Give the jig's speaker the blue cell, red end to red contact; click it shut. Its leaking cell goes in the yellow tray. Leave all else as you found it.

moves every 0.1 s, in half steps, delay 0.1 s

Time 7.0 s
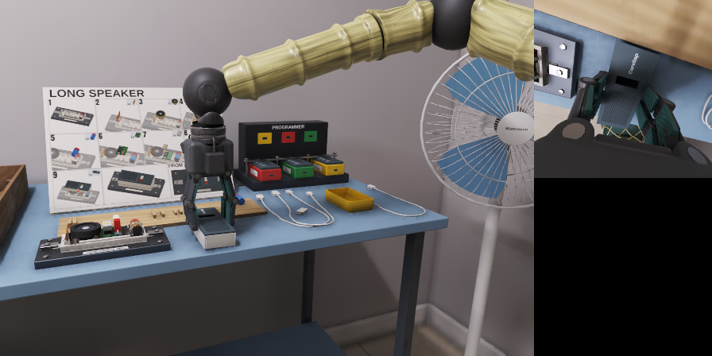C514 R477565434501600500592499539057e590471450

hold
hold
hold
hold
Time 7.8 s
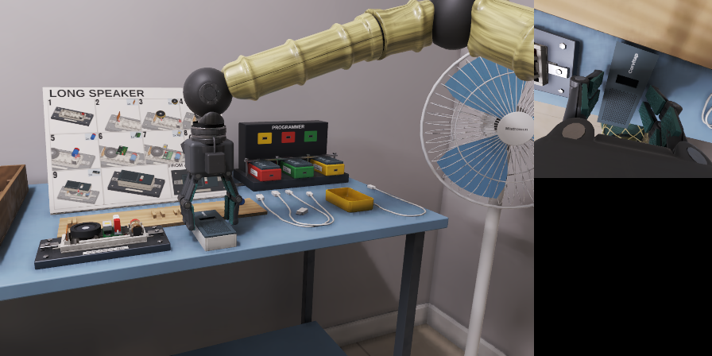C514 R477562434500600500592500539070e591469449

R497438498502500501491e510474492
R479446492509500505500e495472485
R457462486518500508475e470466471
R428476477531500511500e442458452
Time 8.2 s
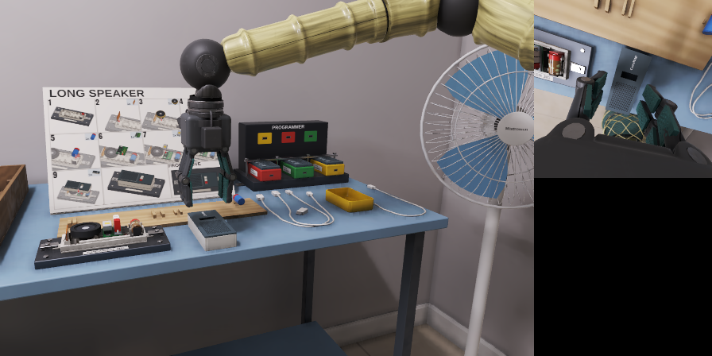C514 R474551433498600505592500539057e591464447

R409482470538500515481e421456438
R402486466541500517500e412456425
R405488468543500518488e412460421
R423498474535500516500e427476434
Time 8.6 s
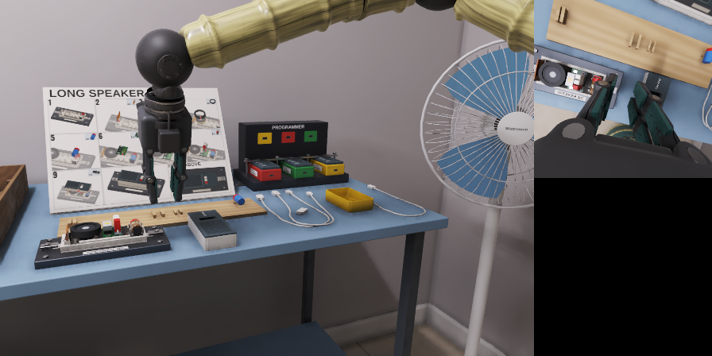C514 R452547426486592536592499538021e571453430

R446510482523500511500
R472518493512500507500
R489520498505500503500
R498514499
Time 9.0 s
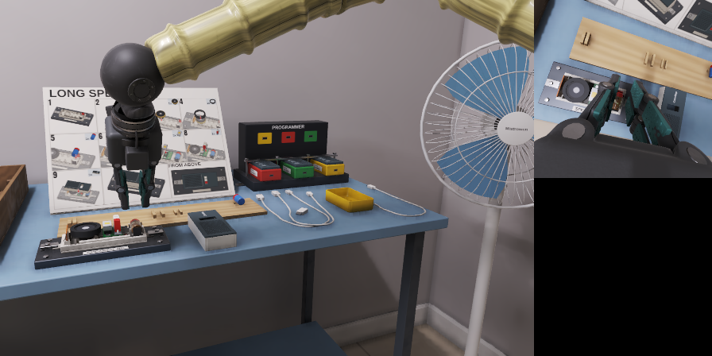C514 R445550424482587546593500538021e563453423

hold
hold
R500500500
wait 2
R501506498
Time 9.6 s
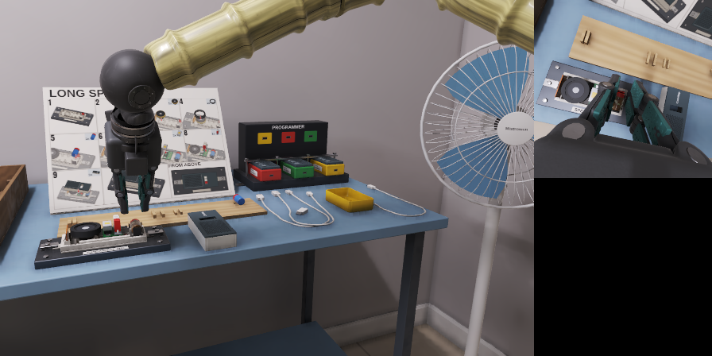C514 R445551424481587546592500538021e562453423

R503514499
R503522499
R502528501e493514505
R500528500e493516505
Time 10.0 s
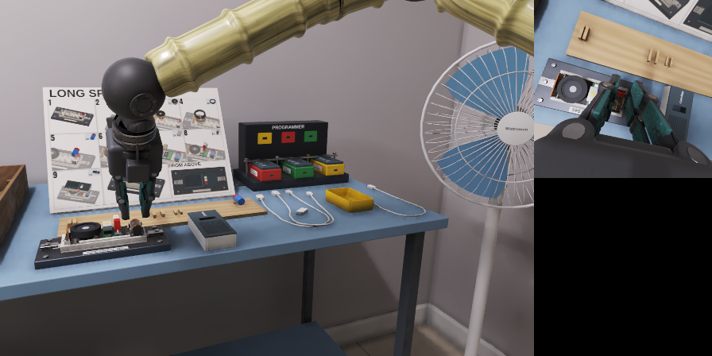C514 R445556424481587546592500538021e561455424

R500524500e494514503
R501514498e496508502
hold
hold
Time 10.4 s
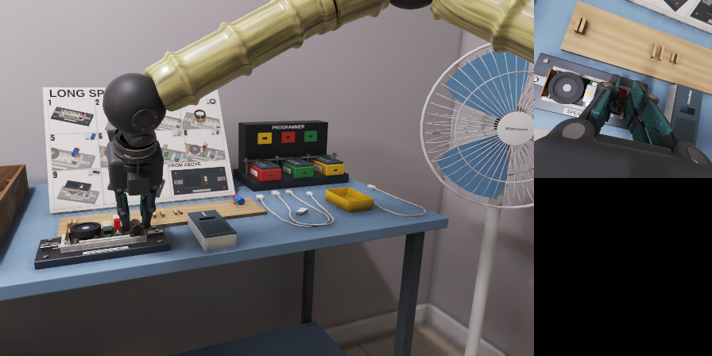C514 R445559424481587546592500538021e560457424

R500500500500502500479
hold
hold
hold
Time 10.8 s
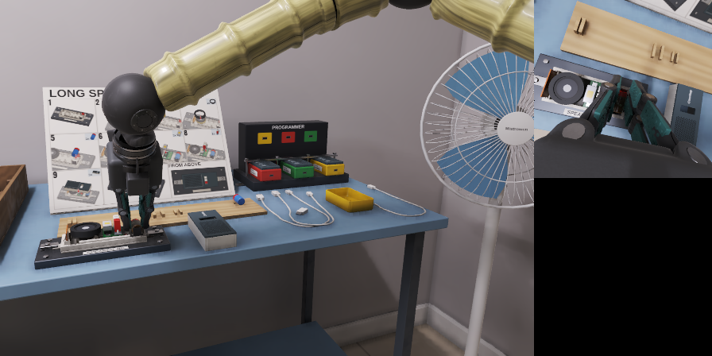C514 R445559424482587546593500537017e560457424

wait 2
R500488500
R500476500
R502456501
R506444501e521476500
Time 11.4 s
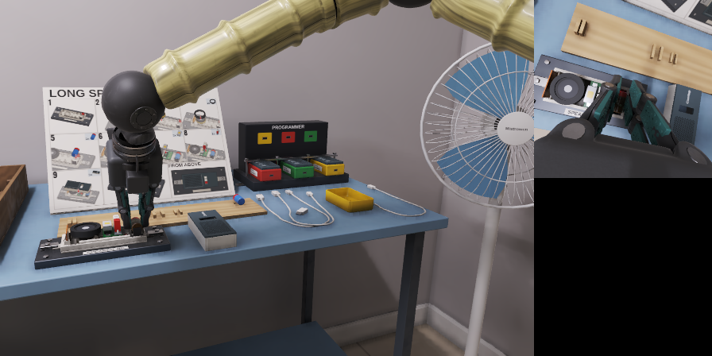C514 R445557424482587546593500537016e561454423

R523444509e535474511
R541460524e549474519
R566482541e568476530
R588498551500500500500e584480539
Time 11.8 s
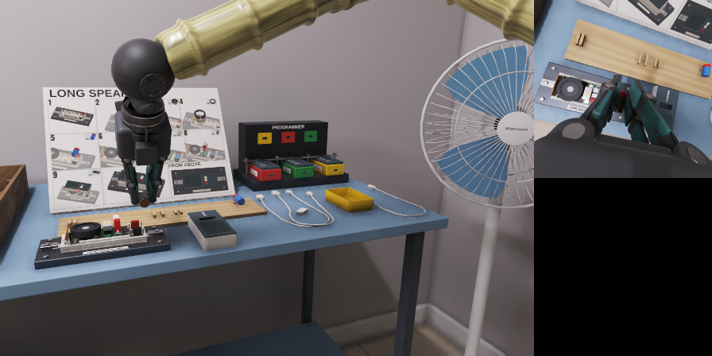C514 R452546428481587546593500538016e572449428

R597500556e591482542
R598500555e592484540
R596500554e593488536
R595500555e594492534
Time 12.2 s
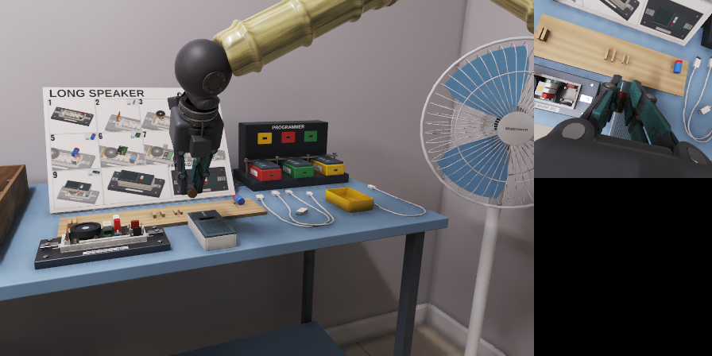C514 R473546440481586546593500538016e593445436

R595500555e596496530
R595500555e598496527
R593500554e599500525
R595500555501500498500e601504522
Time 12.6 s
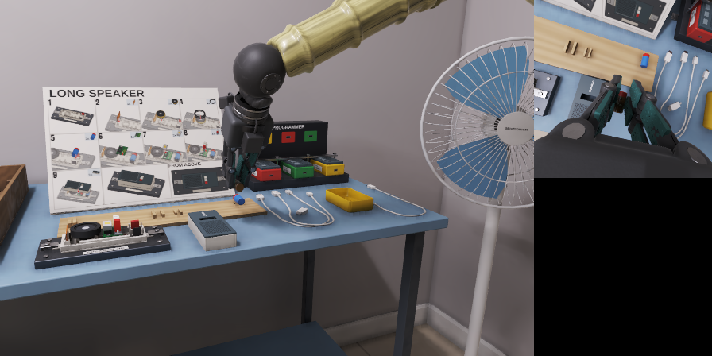C514 R494546452481587546593500538016e614445443

R595500555e603508518
R596500554e605510515
R595498555500500500500e605512510
R595500555e605514506
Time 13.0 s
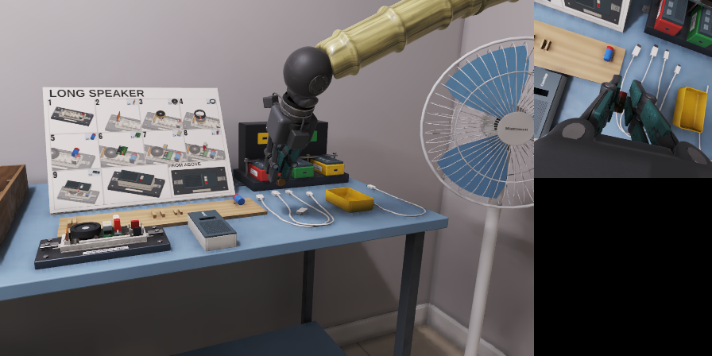C514 R515547464481586546592500538016e638447446

R593500554e602520504
R593500554e604524500
R596500554e604528496
R594500553501500498500e601532494
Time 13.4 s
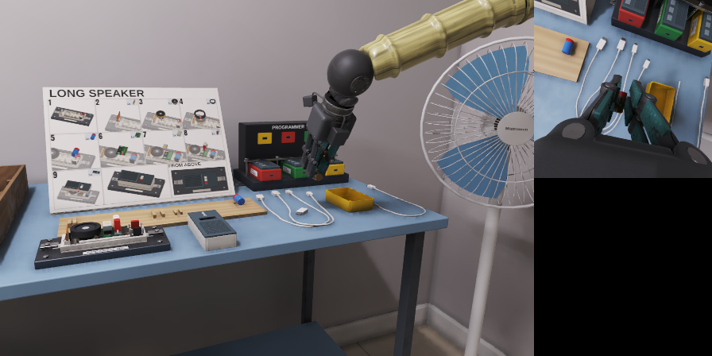C514 R536547476480587546592501538016e662453447

R581512547e582534495
R562526536e561532499
R535530520
R514528508
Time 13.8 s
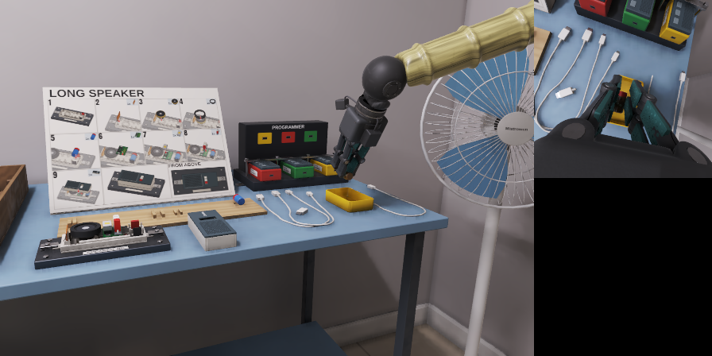C514 R553551486481587546592500539016e676459446

R502518501
R498506499
hold
hold
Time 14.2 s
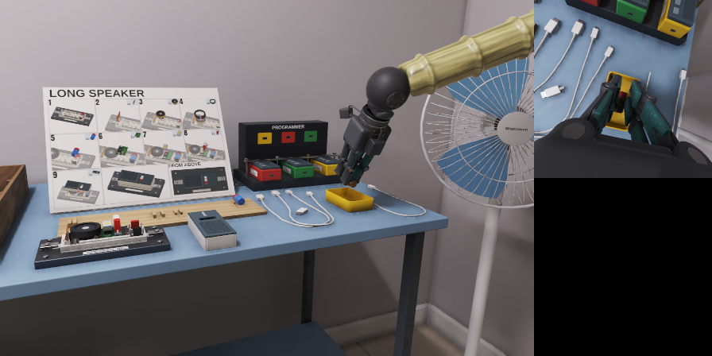C514 R554554486481587546592500538016e675460447

hold
hold
R499498497
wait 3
R499510495
R497520489500502500500
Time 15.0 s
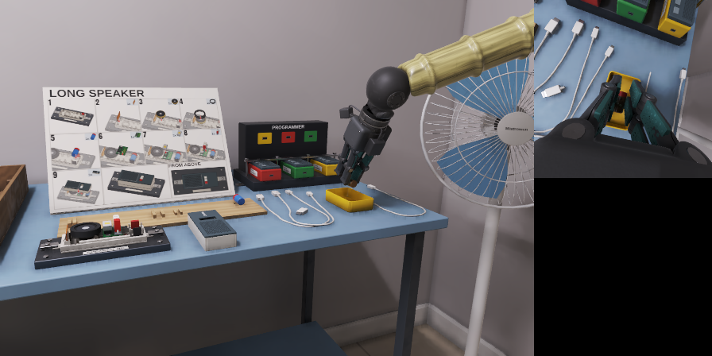C514 R553554486481587546592500538016e675460447

R499534490
R499540497e491518511
R500534500
R500522500
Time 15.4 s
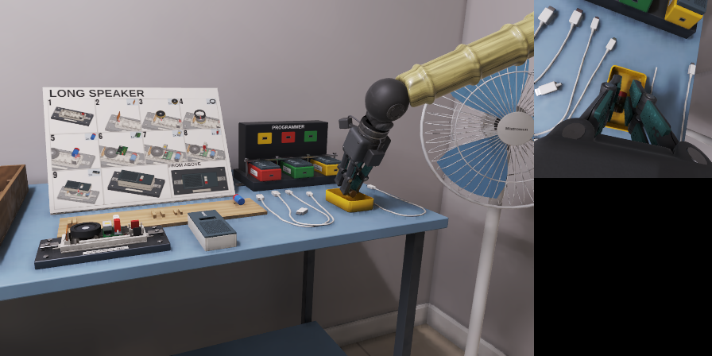C514 R553562485482587546593500538016e673463449

R499508497
R499502497500500500510
R500500500500500500507
hold
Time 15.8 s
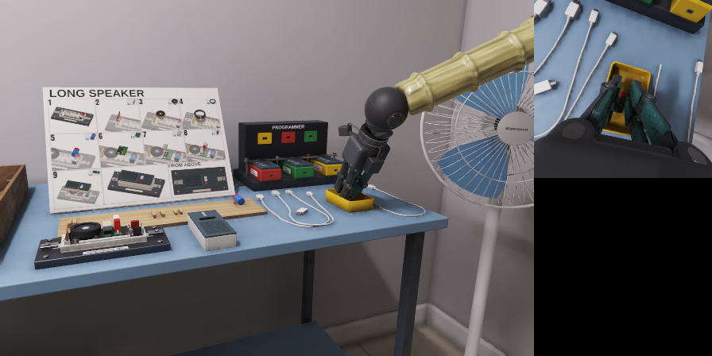C514 R553564484481587546593500538027e672463449

hold
hold
hold
R500484500
R498466499
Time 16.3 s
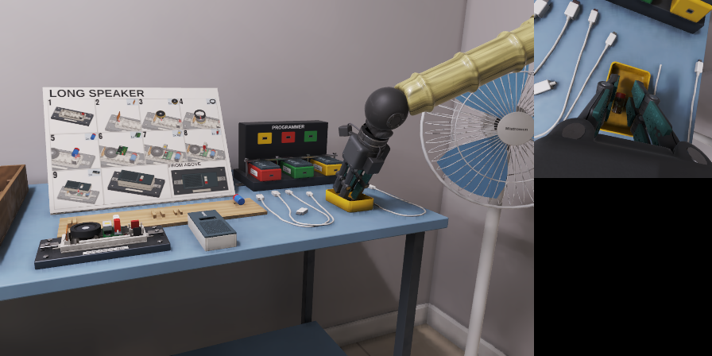C514 R553564485481587546593500538024e673463449

R499446497e514484487
R494434499e511480485
R469450498e478474494
R438470496500500500504e440470504
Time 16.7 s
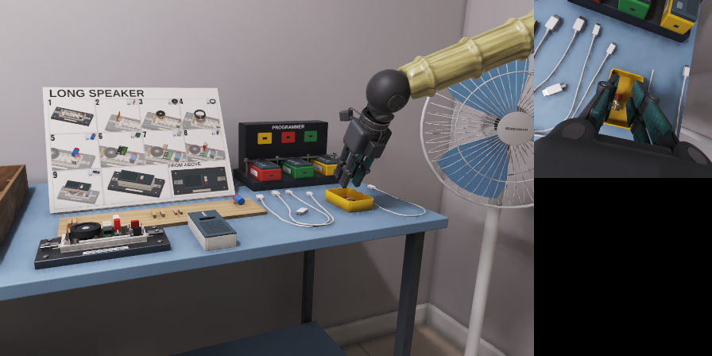C514 R552552485481586546593500538024e673458446

R411488494e408472511
R397496493500502500505e390478514
R391500492e382484512
R390502494e385488507
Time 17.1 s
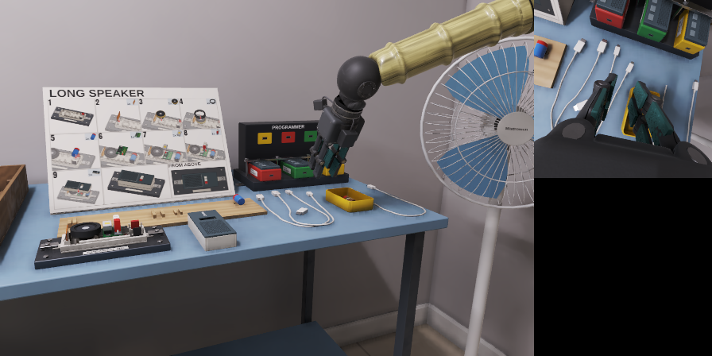C514 R535549484482587546593500537031e656454448

R388500493e387494503
R390498494502500501505e391500501
R390500494e393504498
R390502494e396508495
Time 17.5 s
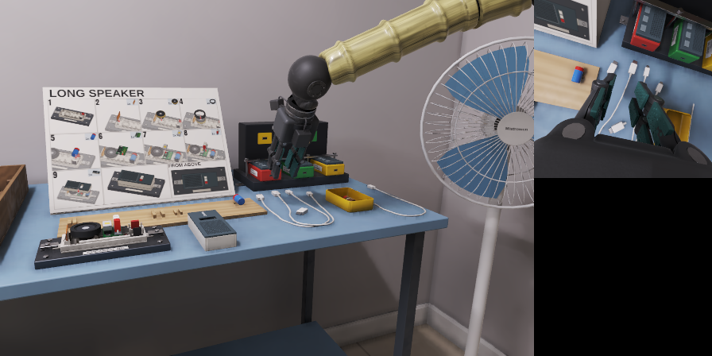C514 R508549482482587547593499536036e625452449

R402510494499502502500e404514495
R419518497e420518495
R450524499e450518499
R479526500502498501503e476514502
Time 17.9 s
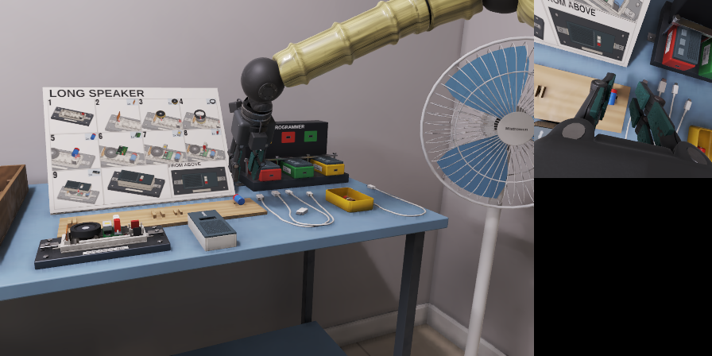C514 R488553481483587546594500535036e607456448

R497518501e494508503
hold
hold
hold
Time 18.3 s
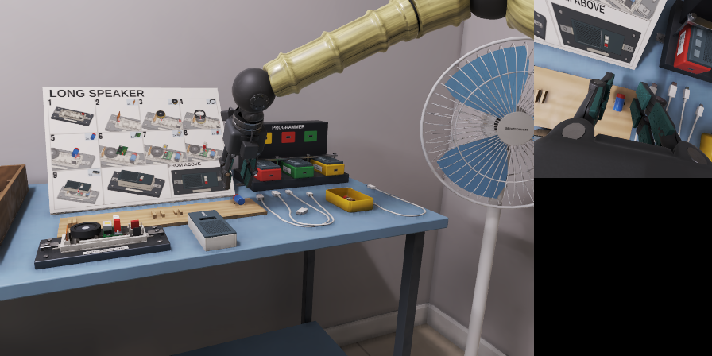C514 R487556481482587547593500536039e606457448

R501500498
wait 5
R502500501
hold
hold
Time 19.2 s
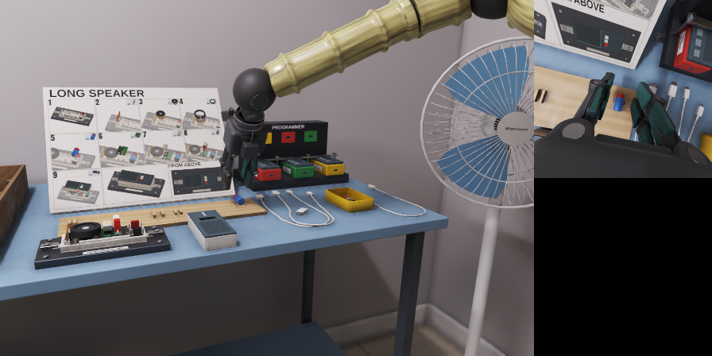C514 R487556481482587547593500536039e607457448

hold
R503514499500496500500
R505530499500492500493
R504536500500494500500
R502530501e501518510
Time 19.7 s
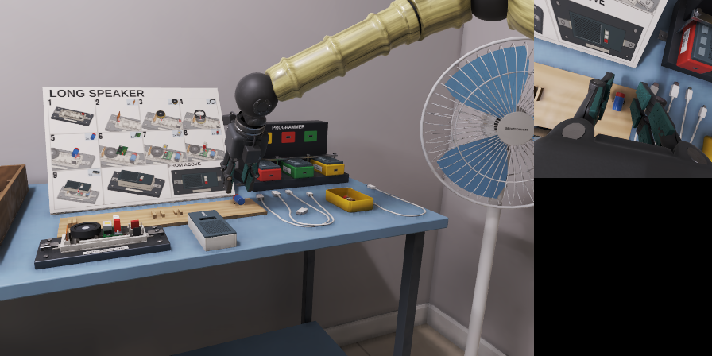C514 R488560481481587546592500539034e607458449

R501516498500498500500
hold
R500500500
R500500500500500500468
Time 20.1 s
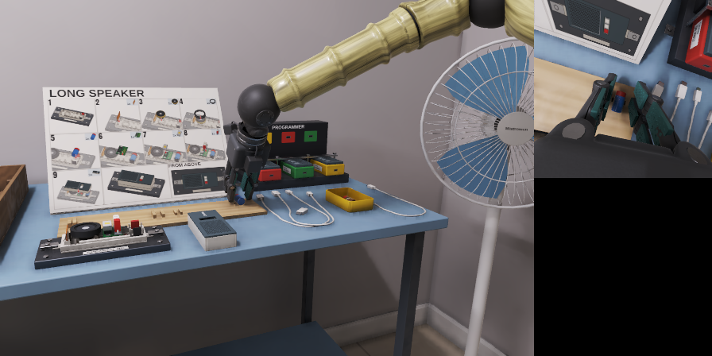C514 R488563481480587546591500540032e607460450

hold
hold
hold
hold
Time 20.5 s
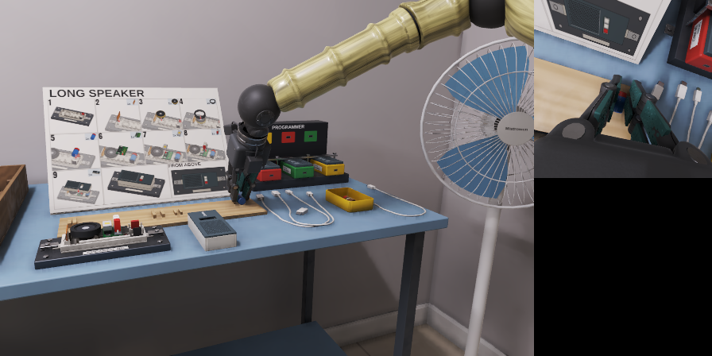C514 R488563481480587546591500540016e607460450

hold
R500482500
R499462497
R493436489e508472486
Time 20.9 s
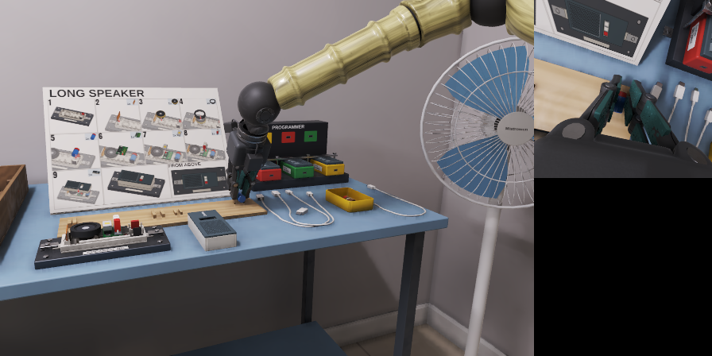C514 R488561482480587546591500541016e608460450

R483420478e501466482
R464434454500502500500e476468477
R447462428e450474471
R435488413e431482467
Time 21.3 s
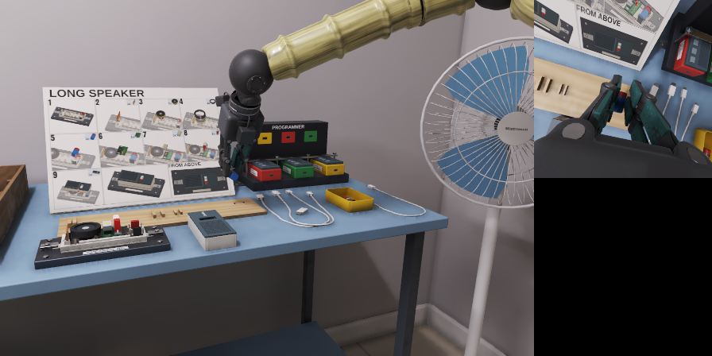C514 R481546472480587546592500540016e604452445

R431496409e424488467
R432500407500502500500e422492466
R432502407e422494464
R430502406e422496459
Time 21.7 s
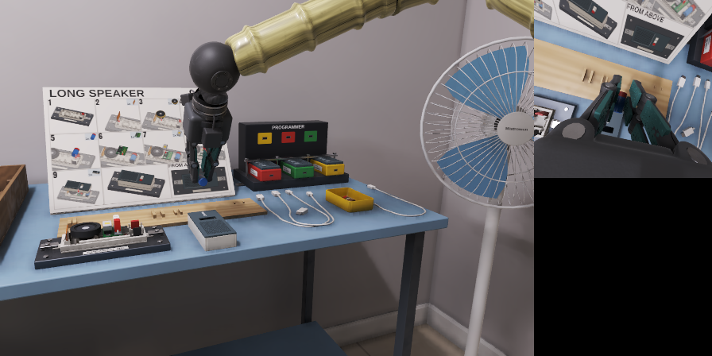C514 R466546452481587546592500539016e587449437

R432500407e424498456
R433498408e427500455
R434500411e427504455
R446506429500502500500e439508462
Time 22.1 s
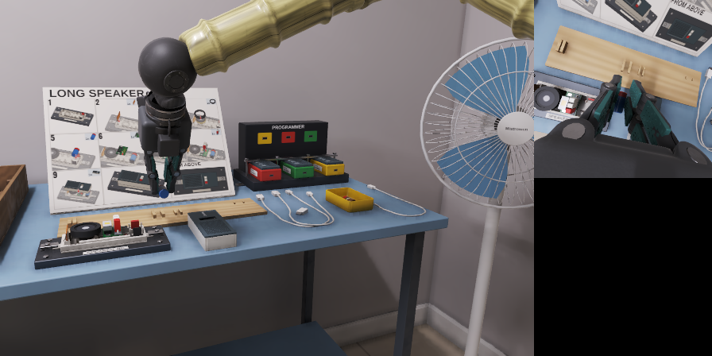C514 R452546434481587546592500539016e574449429

R461514447e453510473
R479522469499500502500e471512486
R492528486e484512495
R498530496e490514501
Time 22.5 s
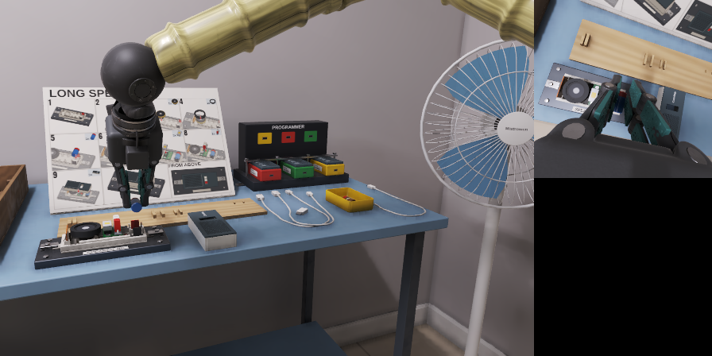C514 R445550424481587546593500538016e563451423

R500524500e494512503
R502514501
R502504501
R500500500
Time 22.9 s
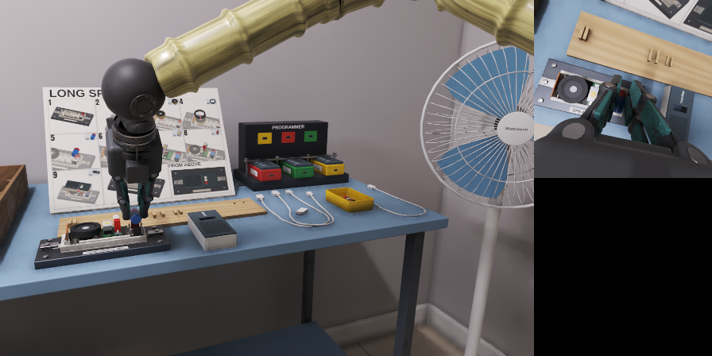C514 R445554424481587546593500538016e562453423

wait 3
R500502500
R500506500
R501514498
R501518498
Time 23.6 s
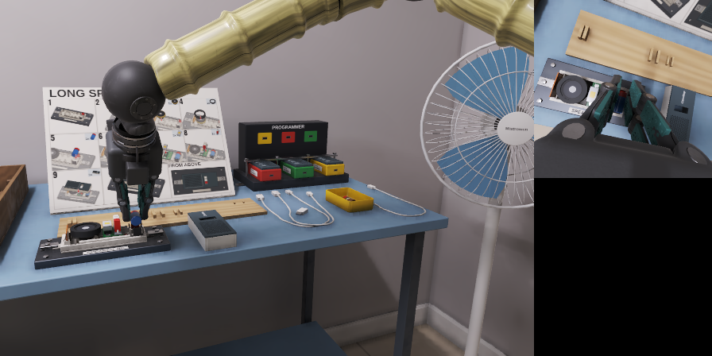C514 R445556424481587546593500538016e561454423

R500522500
R500524500
R500530500e491516504
R500532500e490518506
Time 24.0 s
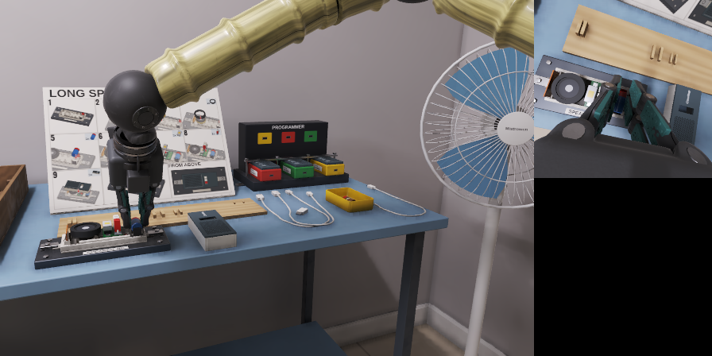C514 R445559424481586547593500538017e560455423

R500526500e494514503
Re495512501
hold
hold
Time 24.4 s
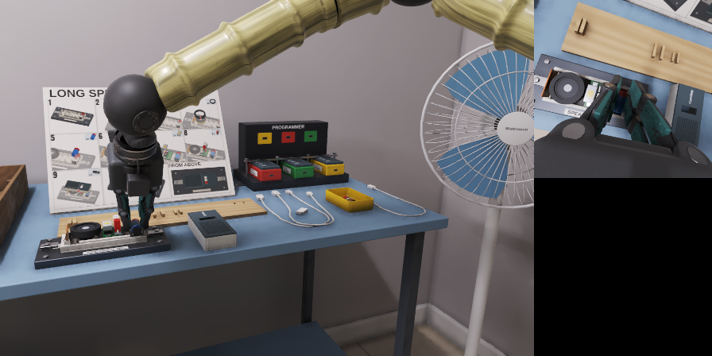C514 R445559424481586547593501538016e560456423

R500510500
R500502500499500497510
R502500501499500497504
R502498501500500500500
R500498500
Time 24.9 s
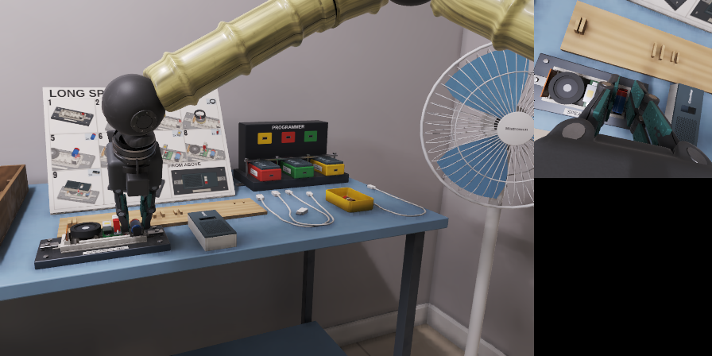C514 R445559424482587546593500538020e560456423

hold
hold
R500496500
R500482500
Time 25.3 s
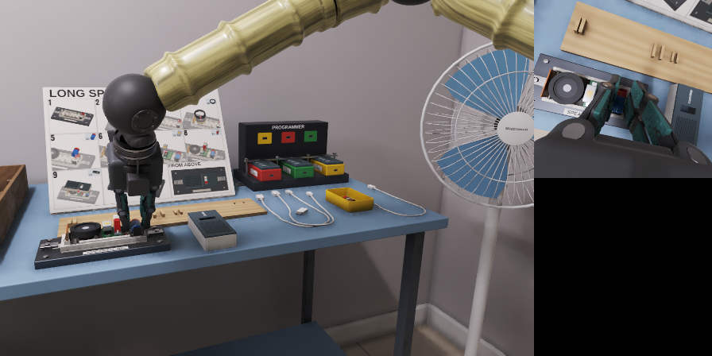C514 R445559424481587546593500537021e560455423

R500466500e511488502
R503452499e517482503
R510448503497500498517e525480505
R537462512483500493500e546492529
